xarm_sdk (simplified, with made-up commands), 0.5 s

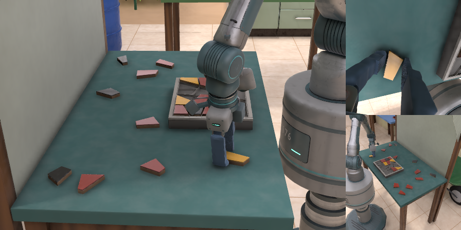R 435 124 22, -17 -19 -97, -64 -73 25, 42. Base. Camera 870 1006 604, -29 -85 -45, -94 33 -2
arm.set_servo_cartesian([434.6, 124.0, 22.1, 165.4, 0.3, -41.2])
arm.set_gripper_position(397)
base.move(0.0, 0.0, 0.0)

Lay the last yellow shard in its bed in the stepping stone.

arm.set_servo_cartesian([434.2, 123.5, 21.3, 165.4, 0.2, -41.2])
arm.set_gripper_position(283)
base.move(0.2, 0.0, 0.0)
